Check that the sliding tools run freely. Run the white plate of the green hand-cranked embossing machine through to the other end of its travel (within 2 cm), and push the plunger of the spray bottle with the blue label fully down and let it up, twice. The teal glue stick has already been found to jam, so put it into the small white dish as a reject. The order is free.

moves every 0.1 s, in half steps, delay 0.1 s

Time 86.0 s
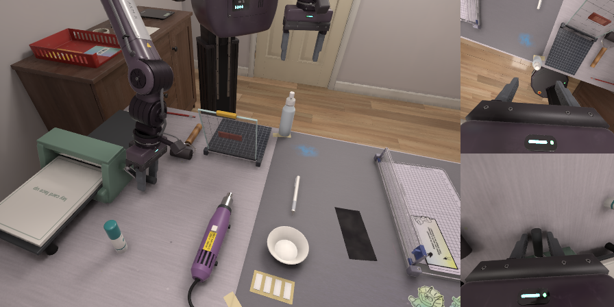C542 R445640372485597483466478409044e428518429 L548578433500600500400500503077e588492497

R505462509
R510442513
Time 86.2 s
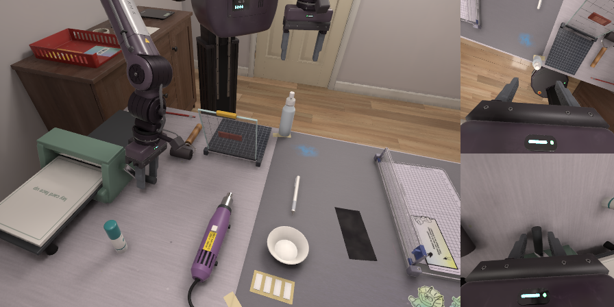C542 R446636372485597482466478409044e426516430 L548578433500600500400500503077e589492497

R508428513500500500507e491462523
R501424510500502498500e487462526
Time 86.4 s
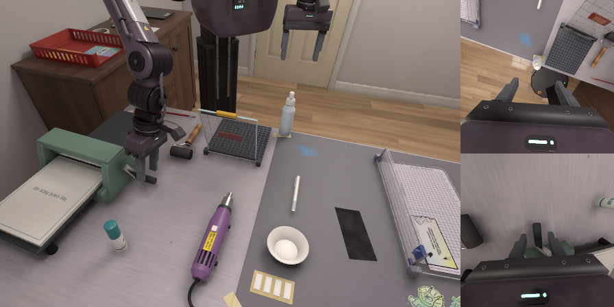C542 R447631373486597482466478409050e425514432 L548578433500600500400500503077e589492497

R494434503497502490500
R489454493495502476500
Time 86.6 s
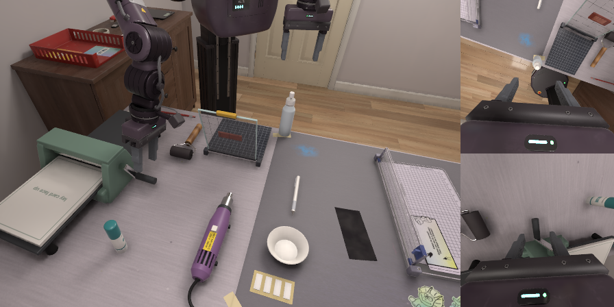C542 R447621374489598481464478409051e420508438 L549578433500600500400500503077e589492497

R484470488496502468500
R480472484494504466500
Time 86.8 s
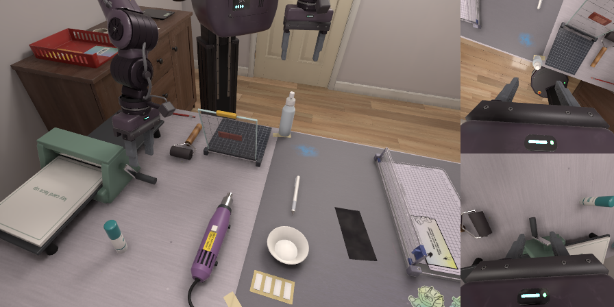C542 R445618372501598480461482410051e412511443 L548578433500600500400500503077e588492497

R480472482494504466500
R480472482494504466500
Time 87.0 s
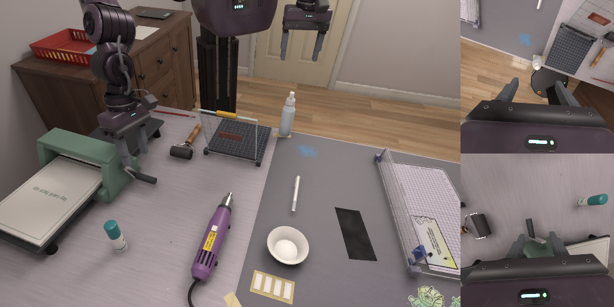C542 R442615370513596477457485411051e405515448 L548578433500600500400500503077e588492497

R480474484494504466500
R480476482494502466500
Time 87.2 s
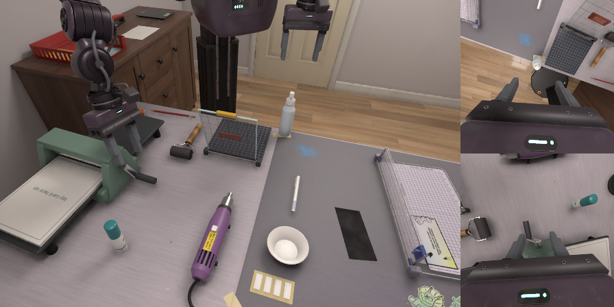C542 R441613368522594476455488412051e402517451 L548578433500600500400500503077e589492497

R482476480494502466500
R483480478494504466500
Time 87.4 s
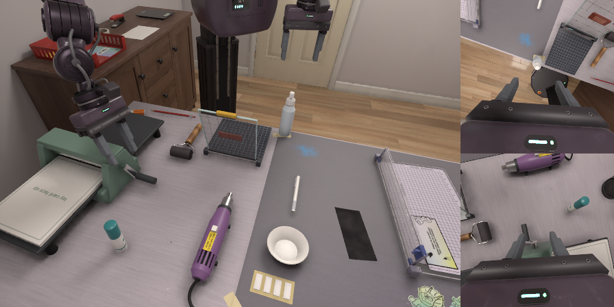C542 R438610365537589473453493412051e397522456 L548578433500600500400500503077e589492497

R485482474492506469500
R484486468493508473500
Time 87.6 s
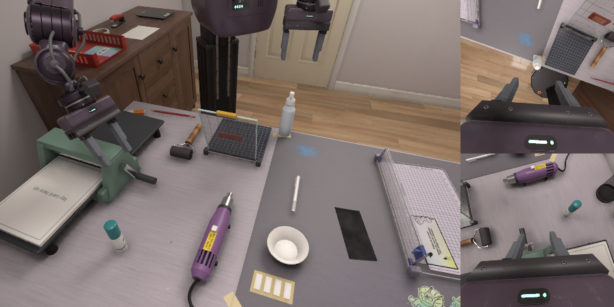C542 R437609363545584471451496413051e396524456 L548578433500600500400500503077e589492497

R487492453493514477500
R486500433490524483500
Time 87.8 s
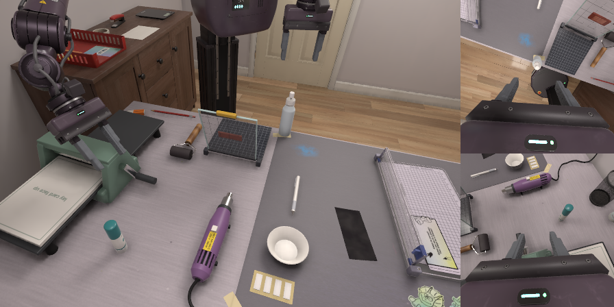C542 R434607356553577465446500416051e395530456 L548578433500600500400500503077e589492497

R483508425491530489500e507622475
R489516437493526493500e521640471
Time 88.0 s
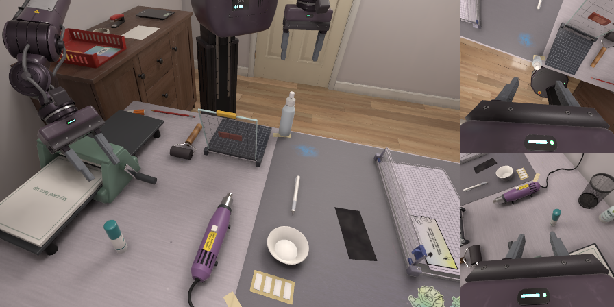C542 R432608347552573456437499423051e396542453 L548578433500600500400500503077e589492497

R498520450495520493500
R504512461496516496500
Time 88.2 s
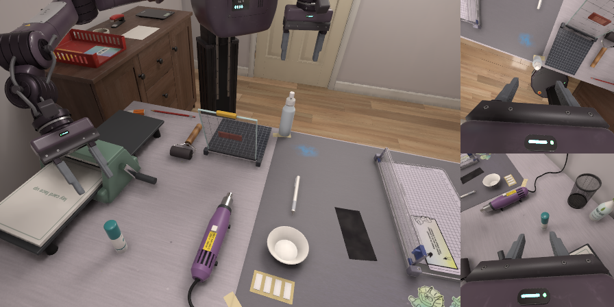C542 R432611340551571451431500428051e399553450 L548578433500600500400500503077e589492497

R503506473498512498500
R501500490498506498500
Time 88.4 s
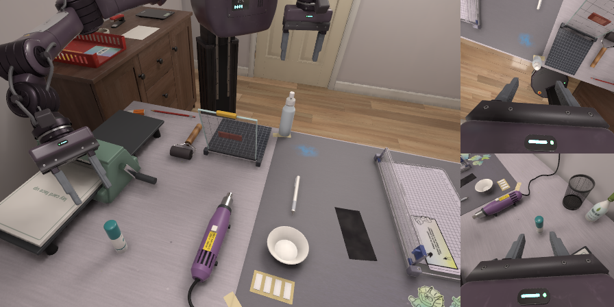C542 R432612337550570449428500431051e400555449 L548578433500600500400500503077e589492497

R502498500
hold
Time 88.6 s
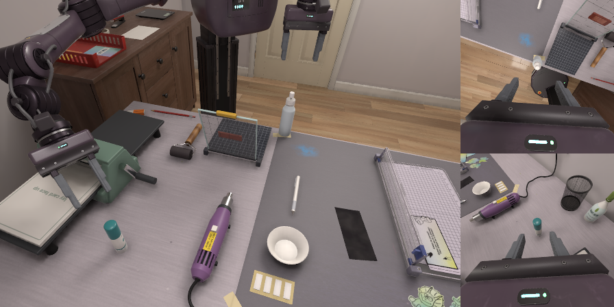C542 R432612336549570448427500432051e401556448 L548578433500600500400500503077e589492497

hold
hold
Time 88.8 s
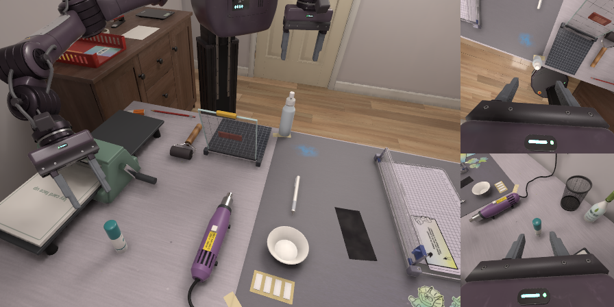C542 R432612336549570448427500432051e401556448 L548578433500600500400500503077e589492497

hold
R501496508
hold
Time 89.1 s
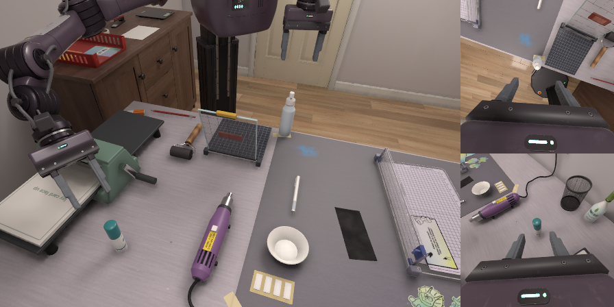C542 R432612336549570448427500432051e401556448 L548578433500600500400500503077e589492497

hold
hold
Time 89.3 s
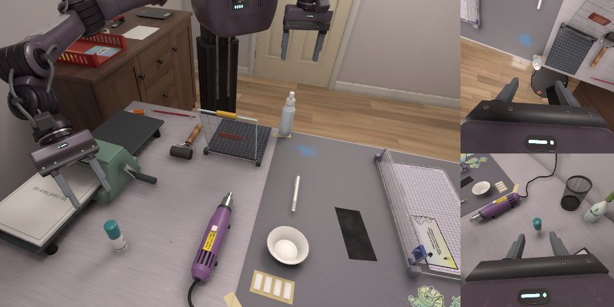C542 R432612336549570448427500432051e401556448 L548578433500600500400500503077e589492497

R506504501
R511514495
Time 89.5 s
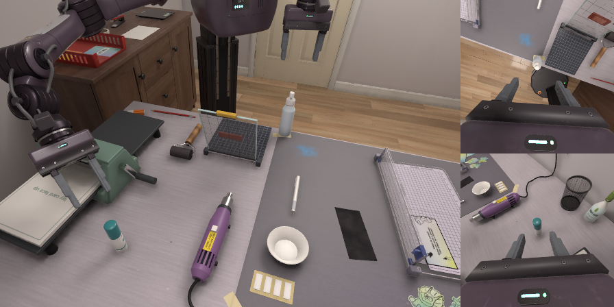C542 R432612336549570448427500432051e401557448 L548578433500600500400500503077e589492497

R522528483
R531540474
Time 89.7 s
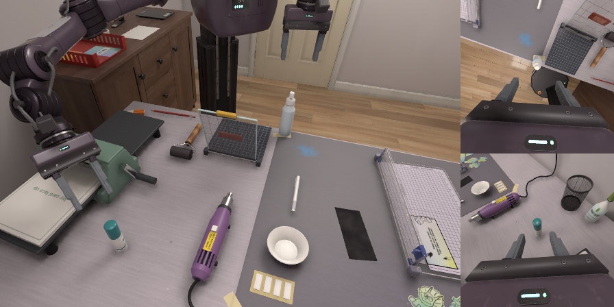C542 R433614335549569447427500432051e404559445 L548578433500600500400500503077e589492497

R533542472
R529538474
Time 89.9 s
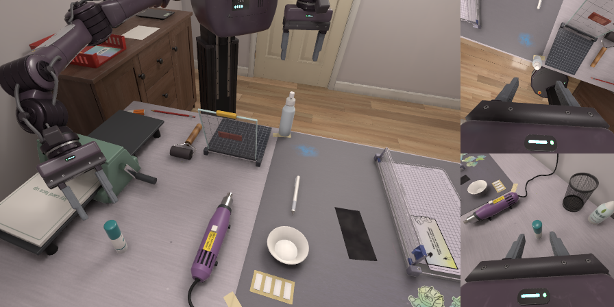C542 R436618332549569448427500432051e407561443 L548578433500600500400500503077e589492497

R527534477
R526532479500500500491
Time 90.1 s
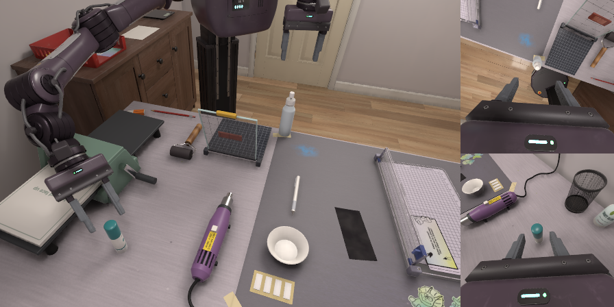C542 R440624328549570448427500431051e415564437 L548578433500600500400500503077e589492497

R522526483
R517516490
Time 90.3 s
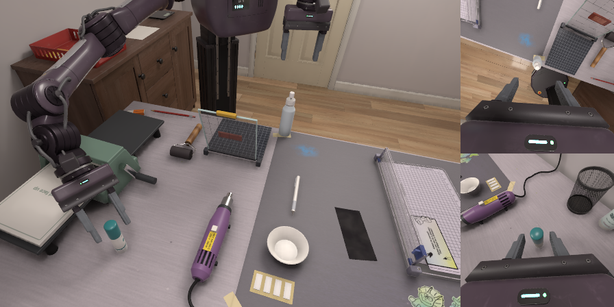C542 R442627325550570448427501431051e418565435 L548578433500600500400500503077e589492497

R508506497498502502500
hold
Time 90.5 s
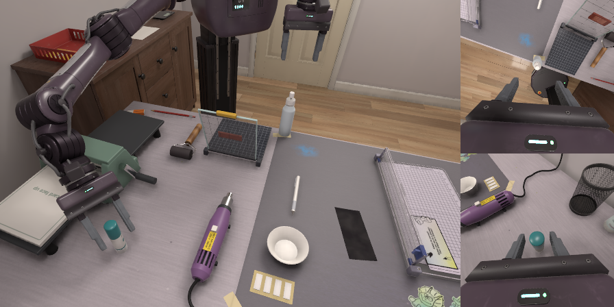C542 R444630323549570448427500431044e422565433 L548578433500600500400500503077e589492497

hold
R501496508500500500476
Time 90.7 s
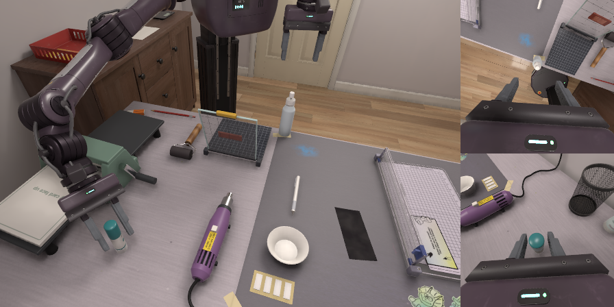C542 R444630323549570447427500432042e421565433 L548578433500600500400500503077e589492497

hold
hold
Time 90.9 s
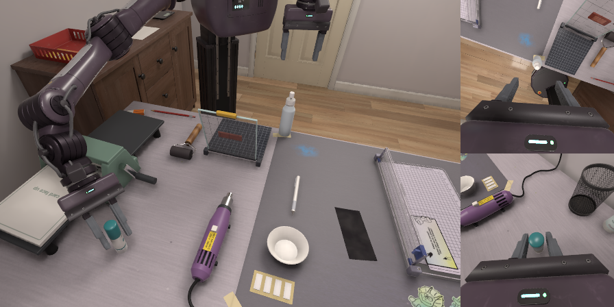C542 R444630323549570447427500432024e421565433 L548578433500600500400500503077e589492497

hold
R503494506
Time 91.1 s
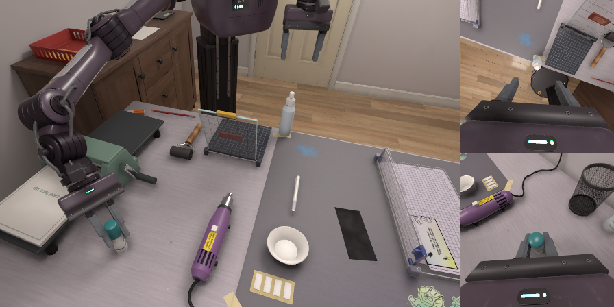C542 R444630323549570448427500432024e421565433 L548578433500600500400500503077e589492497

R503484506500500500493
R503468506500500500504
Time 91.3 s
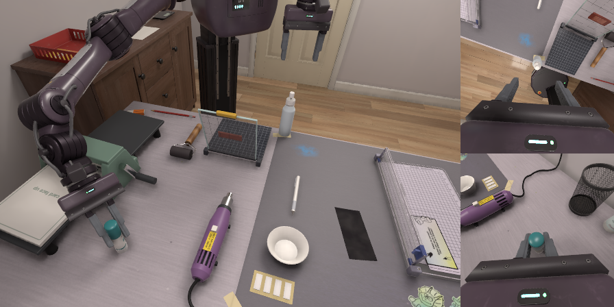C542 R444629323549570448427500432024e421565433 L548578433500600500400500503077e589492497

R501446506
R501434506
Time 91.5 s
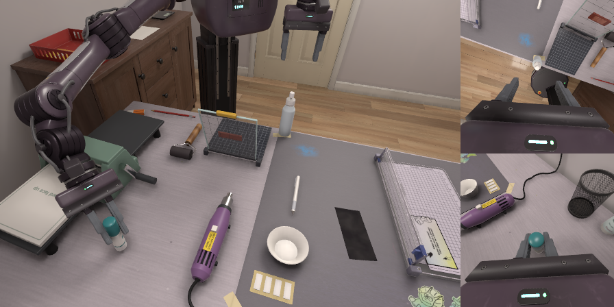C542 R444623323549570448427500432024e419563434 L548578433500600500400500503077e589492497

R503442508
R501460506
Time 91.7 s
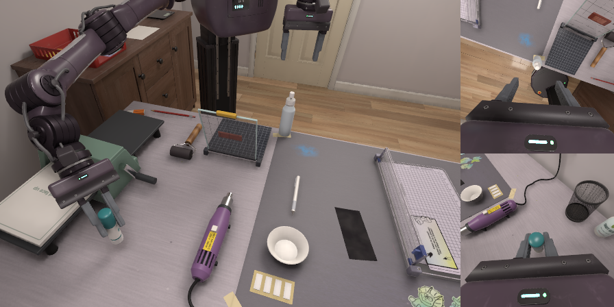C542 R444617323549570448427500432024e417561434 L548578433500600500400500503077e589492497

R501480506
hold
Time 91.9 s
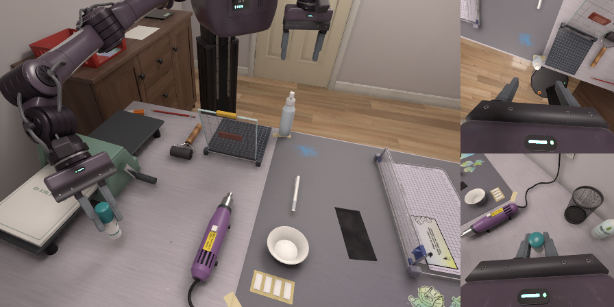C542 R444615323549570448427500432024e417561434 L548578433500600500400500503077e589492497

hold
hold
hold
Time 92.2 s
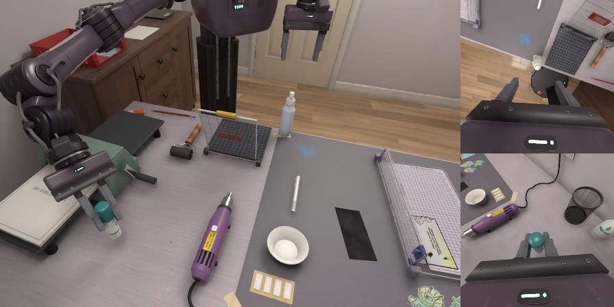C542 R444615323549570448427500432024e417561435 L548578433500600500400500503077e589492497

hold
R513492505
R529486505
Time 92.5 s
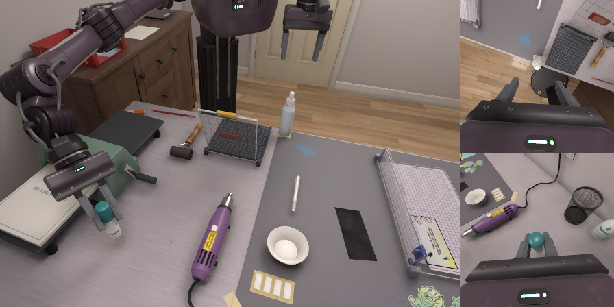C542 R444615323549570448427500432024e417561435 L548578433500600500400500503077e589492497

R551480506500498500500
R573476506
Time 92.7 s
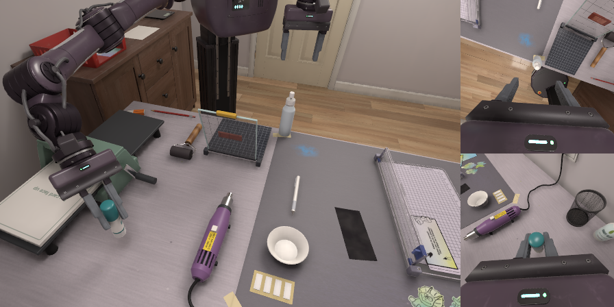C542 R448613323549570448427500432024e417561435 L548578433500600500400500503077e589492497

R589476506500498500500
R597478505
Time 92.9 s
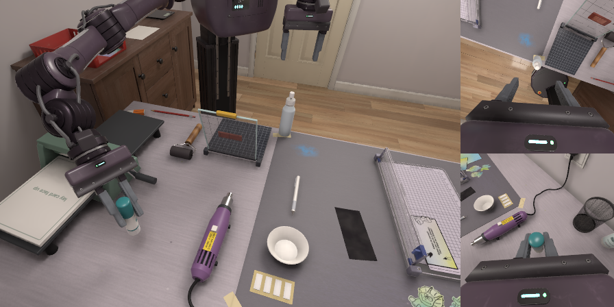C542 R460610324549570449428500431024e418562434 L548578433500600500400500503077e589492497

R601480504498496498500
R601484504
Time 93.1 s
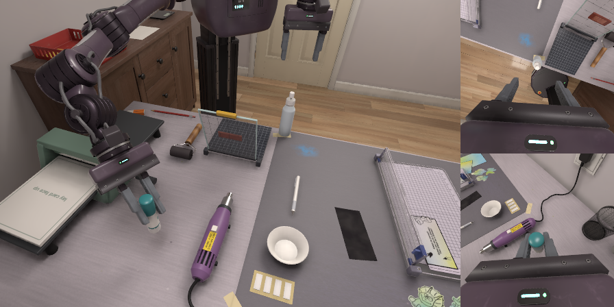C542 R471608324550570449429500430024e421564432 L548578433500600500400500503077e589492497

R601486504500498500500
R601490506500496500500
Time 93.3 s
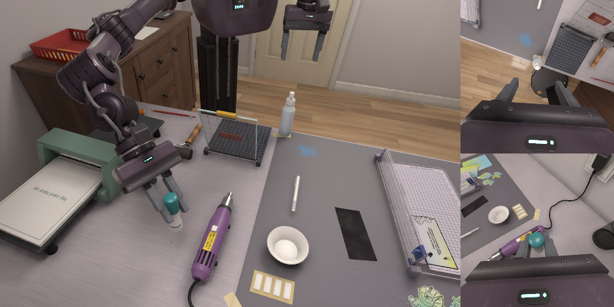C542 R483607324551570449429500429024e426565430 L548578433500600500400500503077e589492497

R601494506
R601498504500498500500
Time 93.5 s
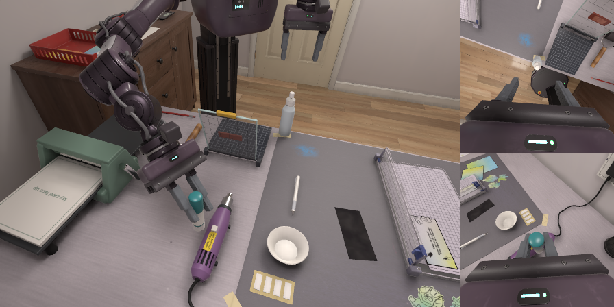C542 R494607324552570450430500428024e431566428 L548578433500600500400500503077e589492497

R601502504500498500500
R601504504498496500500
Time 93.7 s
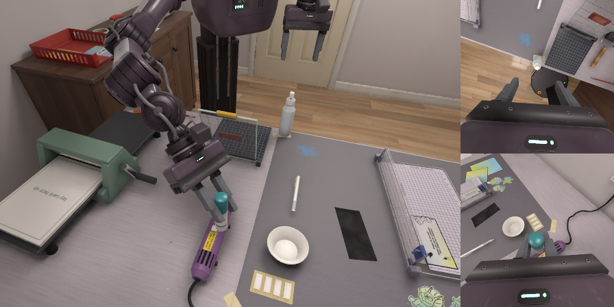C542 R505607324552570451431500428024e438567426 L548578433500600500400500503077e589492497

R601508506
R599510505500498500500
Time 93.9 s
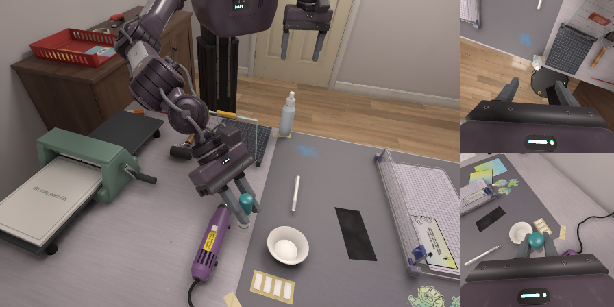C542 R514608324553569451432500427024e441567425 L548578433500600500400500503077e589492497

R591516506500498500500
R579516505
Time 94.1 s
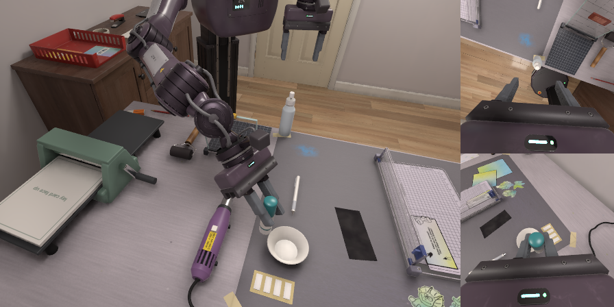C542 R525610324553570452433500426024e449567423 L548578433500600500400500503077e589492497

R555514506498498500500
R533508504
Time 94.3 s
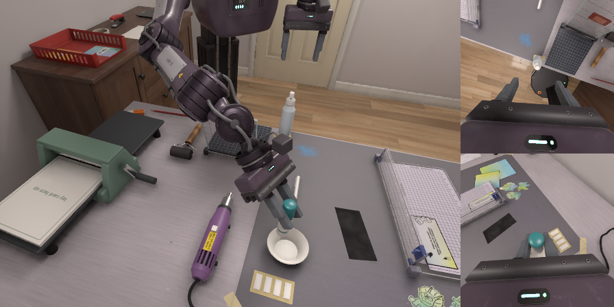C542 R534612324553570452433500426024e458567422 L549578433500600500400500503077e588492497

R515502504
hold
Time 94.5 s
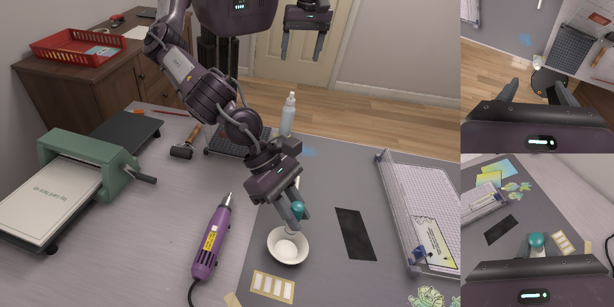C542 R536613324553570452433500425024e459567422 L548578433500600500400500503077e588492497

hold
R500508504
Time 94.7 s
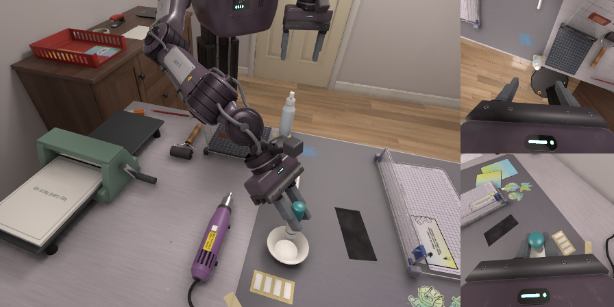C542 R536613324553570452433499425024e460567422 L548578433500600500400500503077e588492497

R500522504
R502540504
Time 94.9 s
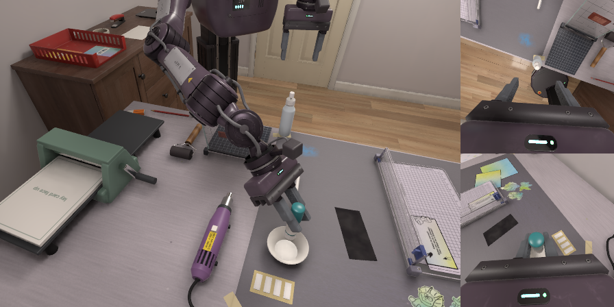C542 R536616324553570452433500425024e460567423 L548578433500600500400500503077e588492497

R500550502
R500546504
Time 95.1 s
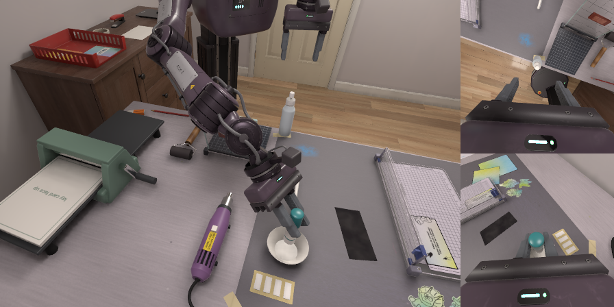C542 R536622323553570452434500425024e462569423 L548578433500600500400500503077e588492497

R501532506
R499524506
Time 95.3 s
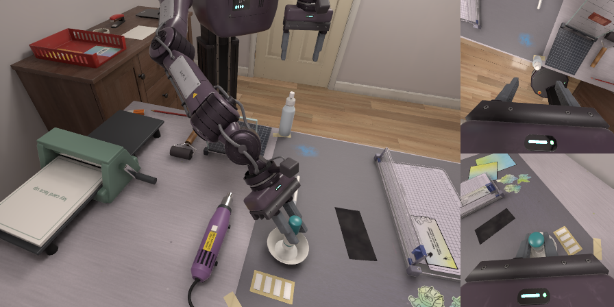C542 R536626323553570452433500425024e463570424 L548578433500600500400500503077e588492497

R498518504
hold
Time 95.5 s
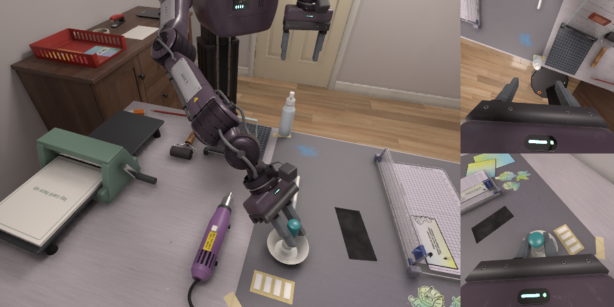C542 R536628323553569452433500425024e464570424 L548578433500600500400500503077e588492497

hold
R499500506
hold
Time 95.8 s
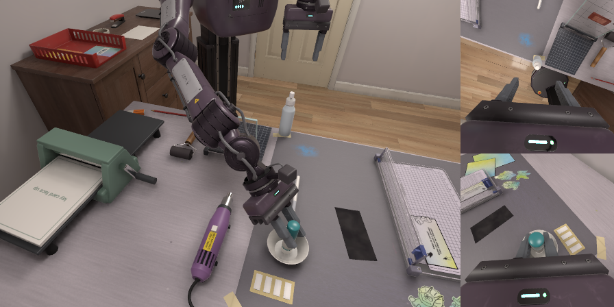C542 R536628323554569452433499425024e464570424 L548578433500600499400500503077e588492497

hold
R501498506
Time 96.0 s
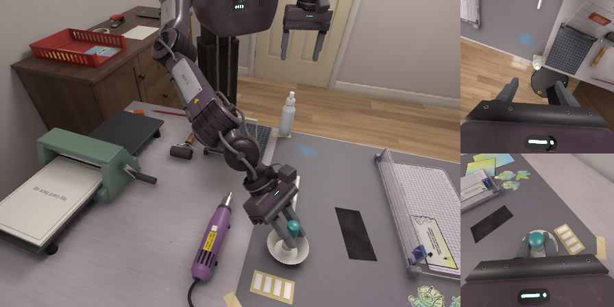C542 R536628323554569452433499425024e464570424 L548578433500600500400500503077e588492497

R501496506502500500527
hold
